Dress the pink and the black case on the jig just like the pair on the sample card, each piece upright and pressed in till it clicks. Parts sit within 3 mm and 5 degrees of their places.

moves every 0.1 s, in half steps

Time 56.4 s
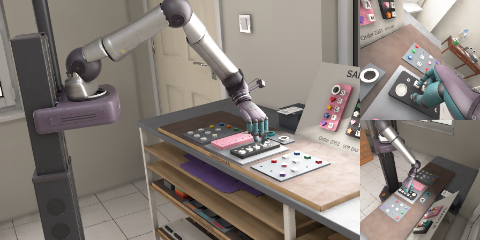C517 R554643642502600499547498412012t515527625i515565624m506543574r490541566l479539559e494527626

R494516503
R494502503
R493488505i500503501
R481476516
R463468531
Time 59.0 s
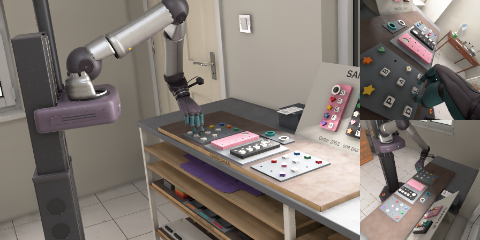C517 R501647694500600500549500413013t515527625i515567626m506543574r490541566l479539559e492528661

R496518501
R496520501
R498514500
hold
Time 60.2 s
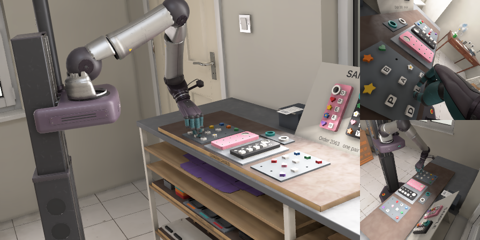C517 R501649694500600500549500413005t515532625i515562626m506543574r490541566l479539559e492530662

Rt501511497i501491497m500500497r500500497l500500497
Rt501511497i502489497m500500497r500500497l501500497
Rm500500497r500500497l501501498
Rm500500497r500500497l501501498
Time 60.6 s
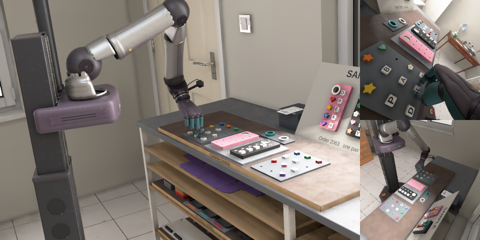C517 R501649694500600500549500413004t515533624i516562626m506544570r490541562l479540555e492530662

Rm500500497l500500498
Rm500500497r500500497l500500498
hold
R498498498m500500497r500501497l500501498
R498490498
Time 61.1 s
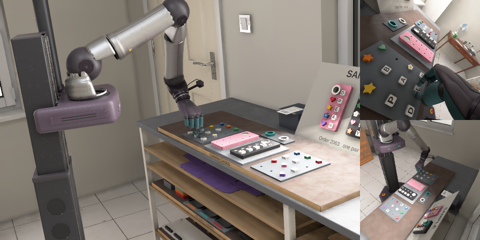C517 R501649694500600500549500413004t515533624i516561626m506544566r490541558l479540552e492530662

R503472493m500500497
R510448488m500501498r499501499l500501499
R531440470
R559448446
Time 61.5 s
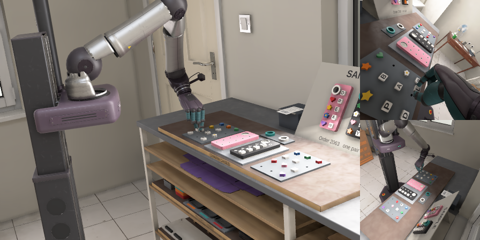C517 R504641692500600500549500413005t515533625i516561626m506545563r490542557l478541551e491524658

R585466425m500500499r500501499
R599482412
R601494409
R601498409
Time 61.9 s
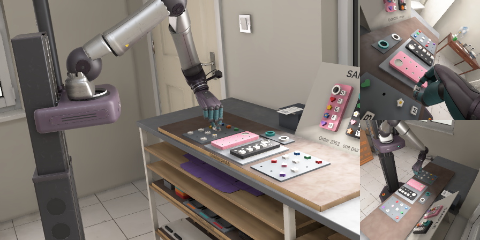C517 R519638679500600500549500413005t515533624i516561626m506545563r490543556l478541551e491520646

R603498409
R603498409
R603498409
R601498409
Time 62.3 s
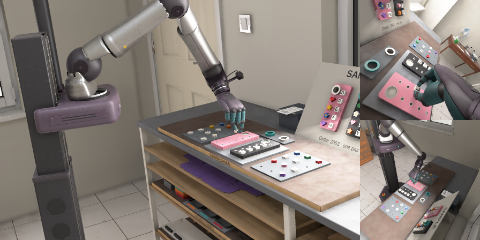C517 R540638662500600500549500413005t515533624i516561626m506545562r490543556l478541551e492521636

R601500409
R601500409
R591504420
R575512433
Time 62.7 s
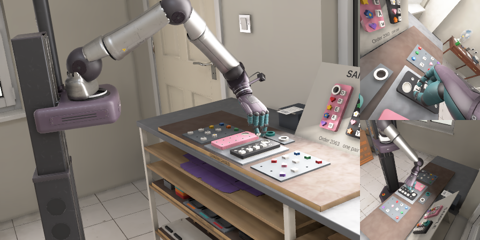C517 R557639647499600500549500413005t515533624i516561626m506545562r490543556l478541551e493525628

R550520454
R530522476
R512516490
R504510497
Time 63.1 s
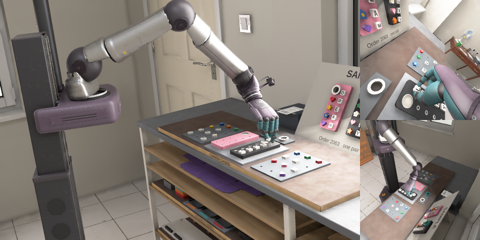C517 R563642643500600500549500413005t515533625i516561626m506545562r490543556l478541551e495530626

hold
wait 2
R498500498
R500504498500498500500
R500506498
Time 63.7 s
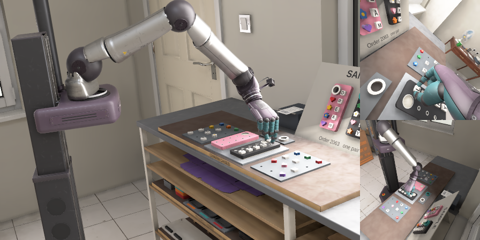C517 R563643643500600500549500413005t515533624i516561626m506545562r490543556l478541551e495531626

R500508498
hold
hold
R498500500
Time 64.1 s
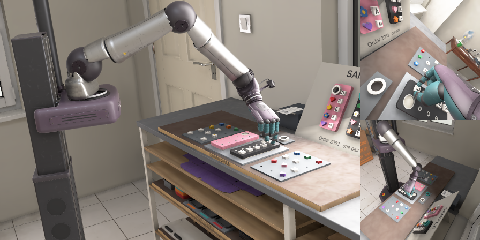C517 R563644642500600500549500413005t515533624i516561626m506545562r490543556l478541551e496532626

Rt502509498
hold
Rt501507498i501492497
Rt500503499i500497499
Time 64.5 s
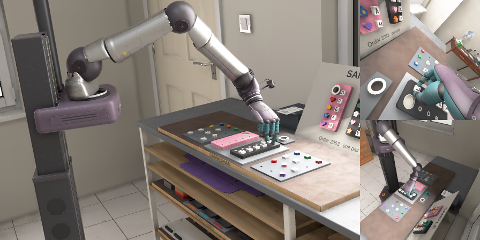C517 R563644643500600500549500413005t516533625i516561626m506545562r490543556l478541551e496532626

Rt499499500i500501500
Rt500497500i500503500
R498498498t500495500i500505500
Rt500495500i500505500m500499505r500500503l500500503
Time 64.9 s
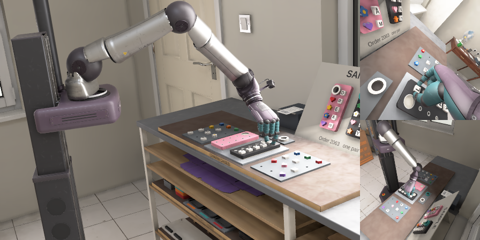C517 R563644643500600500549500413010t515530625i516565626m506545562r490543556l478541551e496532626

Rt500497500i500502500m500499504r500499504l500499503
Rm500498507r500498507l501498506
Rm500500503l500499503
Rm500500502r500501503l500500503
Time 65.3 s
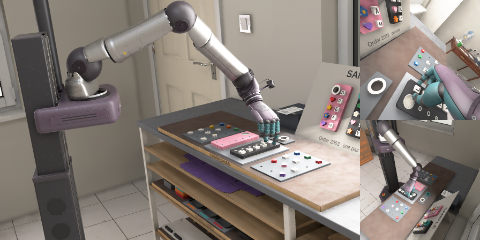C517 R563644643500600500549500413013t515527625i516567626m506543569r490541563l478540556e496532626

Rm500500502r500500502l500500502
Rm500500502r500500502
R498496498m500500502
R498484498m500500502r500499501l501500501
R496472501m500500502
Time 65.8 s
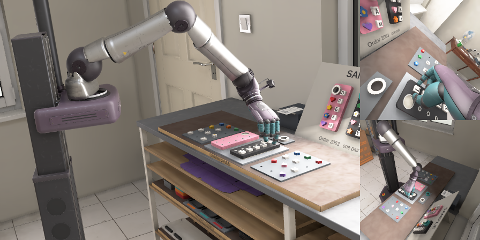C517 R563644642500600500549500413013t515527625i516567626m507543572r490541565l478540559e495531626

R492470510m500500502
R487478519m500501502l500499501
hold
R494496509
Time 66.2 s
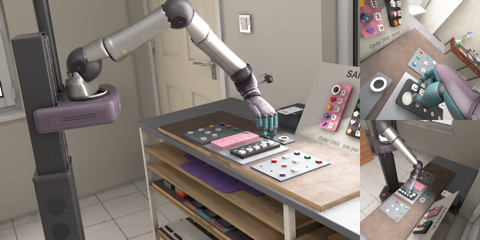C517 R562640644500600500549500413013t515527625i516567626m507543574r490540566l479539560e494528627

hold
hold
hold
R493502505
R487506509
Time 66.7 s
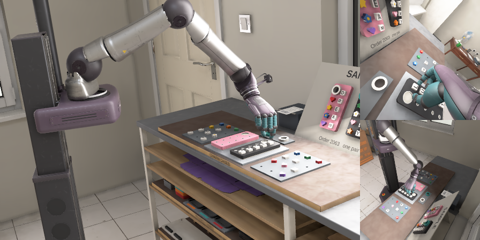C517 R561640645500600500549500413013t515527625i516567626m507543574r490540566l479539560e494528627

R487512509
R491514504
R496514501
R498514500
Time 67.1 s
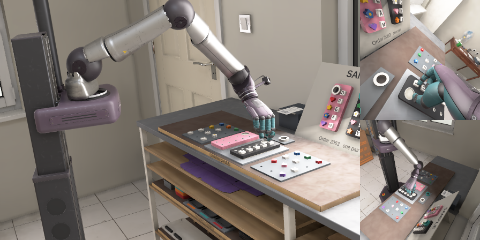C517 R560642646500600500549500413013t515527625i516567626m507543574r490540566l479539560e495529628

R498518500
R498522500
R496524501i499500500
hold
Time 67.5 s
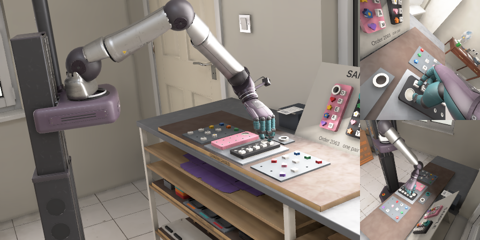C517 R560643646501600499549498413012t515527625i515565625m507543574r490540566l479539560e495530629

hold
hold
R494504503i500502501
R491488504
R476476515
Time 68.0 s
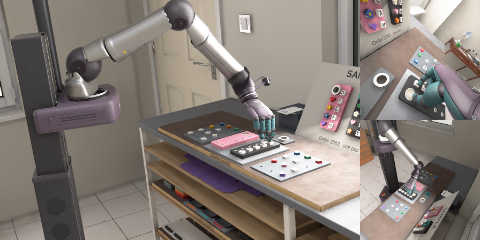C517 R560643647501600499549499413013t515527625i515567626m507543574r490540566l479539560e495530629

R456468527
R429472546
R410484560
R397494569e489474529
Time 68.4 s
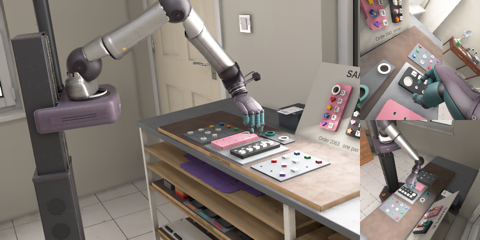C517 R552639652500600500549500413013t515527625i515567626m507543574r490540566l479539560e492523631

R393498571
R392498572i500499500
R392500574
R392500574
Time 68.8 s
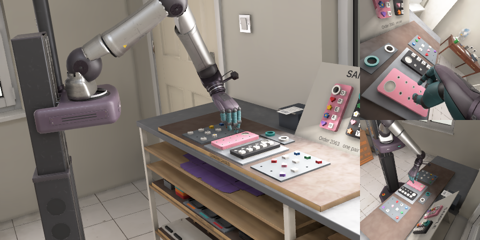C517 R531638666500600500549500413013t515527625i515567626m507543574r490540566l479539560e491519637

R394502573
R395508571
R403518565
R426536549500502500500
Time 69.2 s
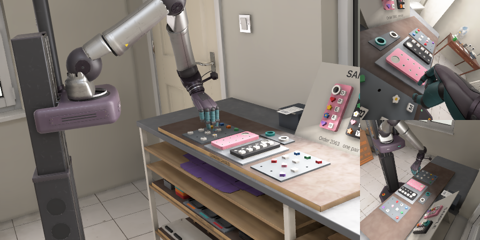C517 R513640679500600500549500413013t515527625i515566626m507543574r490540566l479539560e490519647

R453548529
R476540513
hold
hold
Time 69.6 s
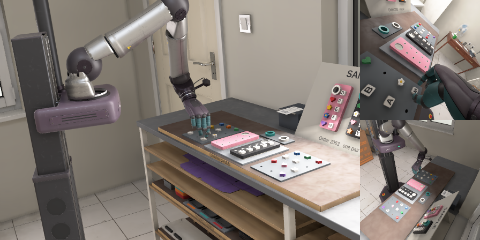C517 R507646683500600500549499413013t515527625i515566626m507543574r490540566l479539560e492525653

hold
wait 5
R499498496
hold
hold
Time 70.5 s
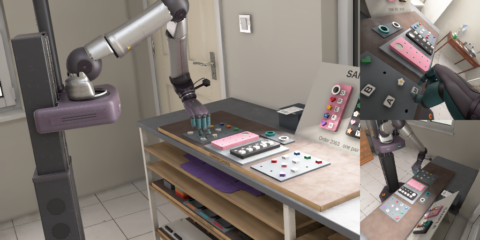C517 R507646683500600500549500413013t515527625i515566626m507543574r490540566l479539560e492525653

hold
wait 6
R498510498
R498520500
R498522500
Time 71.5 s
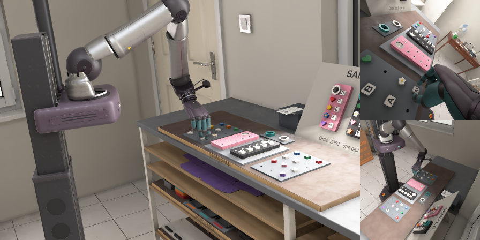C517 R507649683500600500549500413013t515527625i515566626m507543574r490540566l479539560e492526654

R498514498
hold
Rt500506500i501494500
Ri500494500
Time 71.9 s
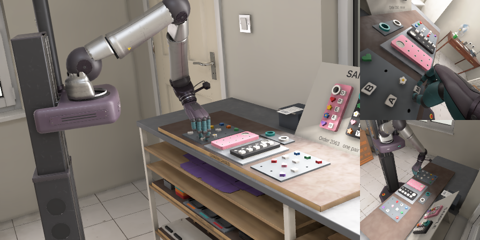C517 R507649683501600500549499413010t515529625i515565626m507543574r490540566l479539560e493527654

Rt499507499i500493499
Rt500501499i501491499
R498504498
Rt500505499i501494498l500500499
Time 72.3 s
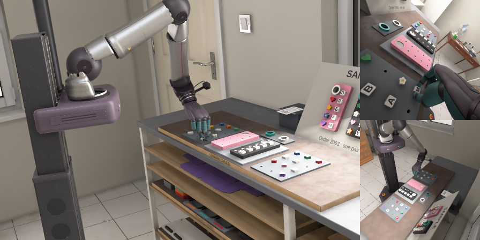C517 R507649683501600499549499413007t515530624i515560626m507544574r490540566l479539560e493527654

Rt501511498i501492497m500500497r500500497l501500498
Rt501512497i501491497l501500497
Rt501510497m500500497r500500497
Rm500500497r500500497l501501497
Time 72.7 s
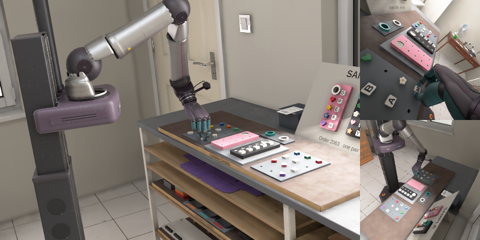C517 R507649683501600500549499413005t515532624i515561626m507544571r490540563l479539557e493527654

Rm500500497r500500497
Rt501509498m500500497r500500497l500500498
Rm500500497r500500497l500500498
hold
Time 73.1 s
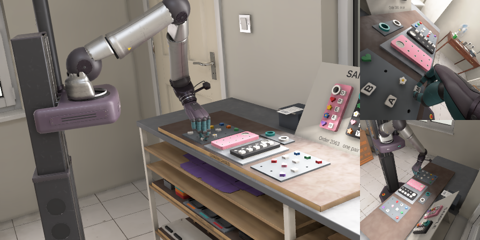C517 R507649683501600499549499413005t515532624i515561626m507544567r490540559l479539554e493527654

R498502498m500500497r500501498l500501498
R498494498
R498484498m500500497r500501498
R503466495m500501498r500501499l500501499
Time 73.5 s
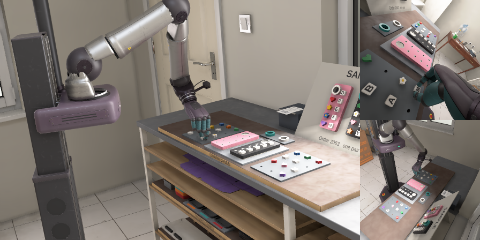C517 R507648683500600500549500413005t515532624i515561626m507544564r490541557l479540552e493526654

R510450488
R531446470
R549452450r499501499l500501499
R561468427e493474432
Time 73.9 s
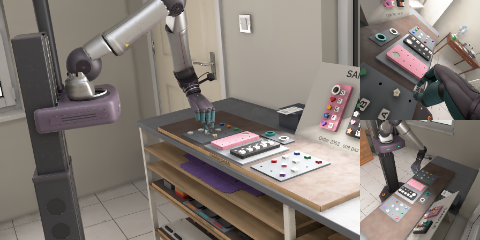C517 R513640678500600500549500413005t515532624i515561626m507545563r490542556l478542551e490520648

R558484411
R544496400
R527502397
R513508410
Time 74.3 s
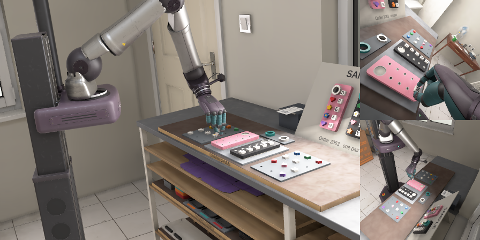C517 R521639661500600500549500413005t515532624i515561626m507545563r490542556l478542551e489516636

R505516430
R502520457
R502522479
hold
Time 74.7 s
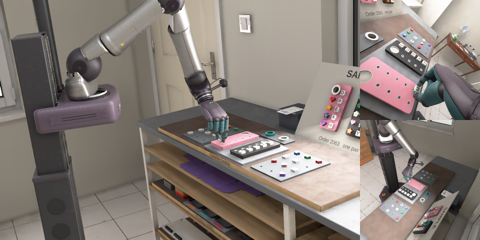C517 R522642654500600500549500413005t515532624i515561626m507545563r490542556l478542551e489517632

hold
hold
R500500498
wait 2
R502502500
R504504499
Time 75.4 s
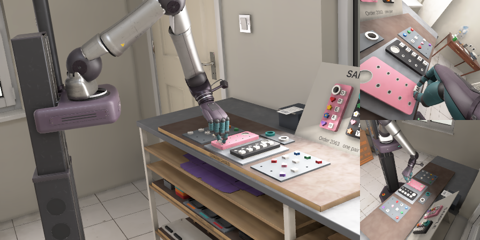C517 R522643654500600500549500413005t515532624i515561626m507545563r490542556l478542551e489518632

R502508500
R500508498
hold
hold
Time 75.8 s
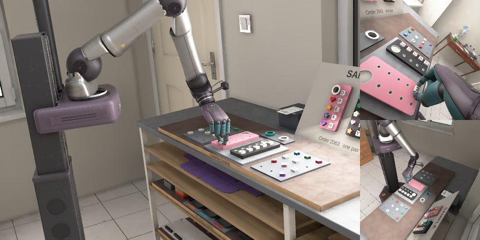C517 R523645654500600500549500413006t515532625i515560626m507545563r490542556l478542551e490519632

hold
Rt502507498i501493498r500501500
Rt500502499i500498499
Rt500499500i500501500r500499500
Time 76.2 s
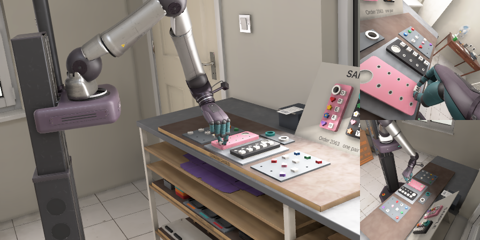C517 R523645654500600500549500413006t516532624i515561626m507545563r490543556l478542551e490519632

Rt500497500i500503500r500499500
Rt500495500i500505500
Rt500495500i500506500m500498503r500500503l500498504
Rt500498500i500503500m500499504r500499504l500499503
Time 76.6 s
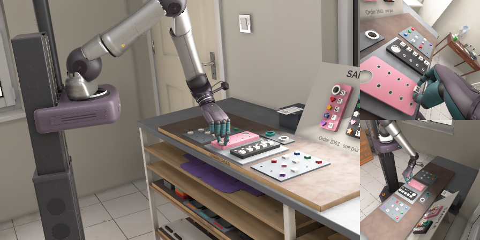C517 R523645654500600500549500413013t515527625i515566626m507544564r490541557l478541552e490519632

Rm499499507r500499507l501498506
Rt500501500m499500506l501500503
Rm500501504r500500502l500500503
Rm500500502r500500502l500500502
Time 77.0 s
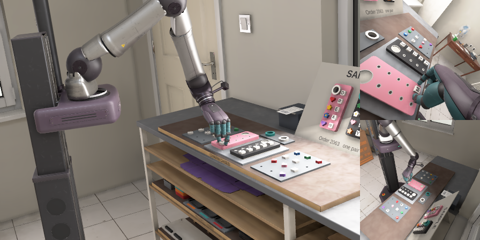C517 R523645654500600500549500413013t515527625i516567626m506544571r490540563l478540557e490519632

Rm500500502r500500502
R500496500m500500502r500500502
R500484500m500500502r500500502l501500501
R498472500r500500501
R491472508l500499501
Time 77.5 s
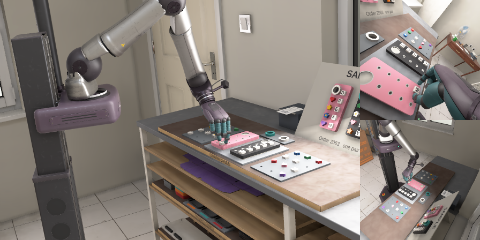C517 R523643654500600500549500413013t515527625i516567626m506543574r490540566l479540559e489517632

R485480517
R487490517
hold
hold
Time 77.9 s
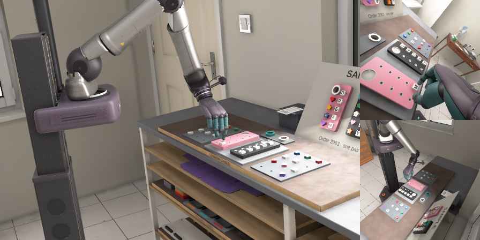C517 R521640657500600500549500413013t515527625i516567626m506543574r490540566l478539560e488516633

R498498498l501500500
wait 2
R493502503
R487506509
R485510509
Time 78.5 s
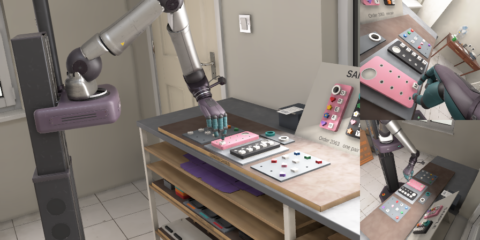C517 R520640657500600500549500413013t515527625i516567626m506543574r490540566l479539560e488516634

R491512506
R496514501
R498516498
R498518498
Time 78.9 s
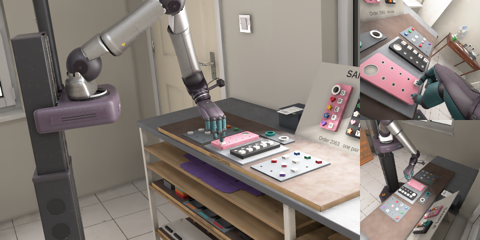C517 R520642658501600500549499413013t515527625i515566626m506543574r490540566l479539560e490517635

R498522498
R498522498i499500500
hold
R496520501i499502501
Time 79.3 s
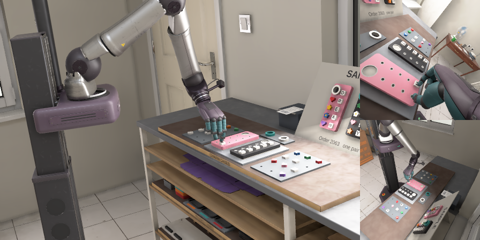C517 R520643657502600498548498413011t515527625i515564624m506543574r490540566l479539560e490518635

Ri500503501
Ri499504502
R494516503i499505502
R494504503
R495488505i499506502
R492478522
